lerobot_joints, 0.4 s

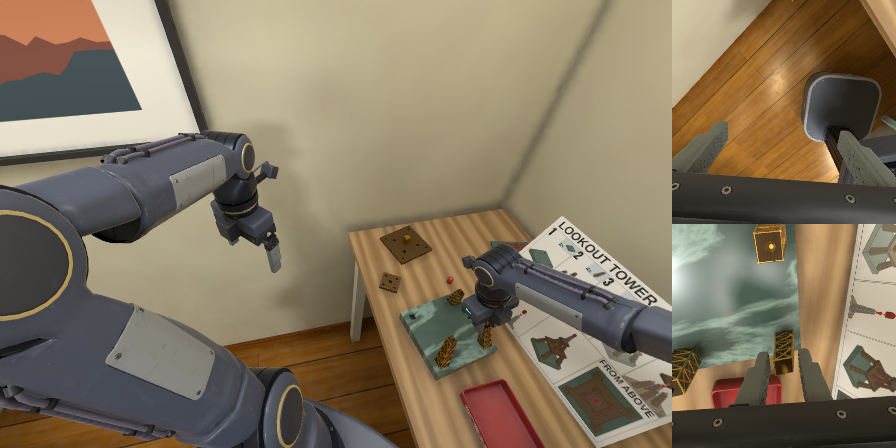R joints 0 66 37 83 -72 73 9, 526 -47 112, 9 -21 -97, 82 -54 19, 28. L joints 27 -13 -3 113 -19 71 -25, 263 410 329, 0 0 -100, 0 -100 0, 110. Torso joints 584. Base. Camera 39 48 800, 58 41 -71, 58 -82 0
{"right_j1.pos": 0.2, "right_j2.pos": 66.0, "right_j3.pos": 37.2, "right_j4.pos": 82.9, "right_j5.pos": -71.8, "right_j6.pos": 73.1, "right_j7.pos": 9.3, "right_grip.pos": 25, "left_j1.pos": 27.0, "left_j2.pos": -12.5, "left_j3.pos": -3.2, "left_j4.pos": 112.5, "left_j5.pos": -19.0, "left_j6.pos": 70.6, "left_j7.pos": -25.3, "left_grip.pos": 100, "t1.pos": 583.9, "forward.pos": 0.0, "left.pos": 0.0, "turn_left.pos": 0.0}

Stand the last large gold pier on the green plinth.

{"right_j1.pos": 7.3, "right_j2.pos": 54.1, "right_j3.pos": 41.7, "right_j4.pos": 90.1, "right_j5.pos": -67.1, "right_j6.pos": 75.9, "right_j7.pos": 4.8, "right_grip.pos": 60, "left_j1.pos": 27.0, "left_j2.pos": -12.4, "left_j3.pos": -3.3, "left_j4.pos": 112.7, "left_j5.pos": -19.1, "left_j6.pos": 70.3, "left_j7.pos": -25.3, "left_grip.pos": 100, "t1.pos": 585.3, "forward.pos": 0.0, "left.pos": 0.0, "turn_left.pos": 0.0}
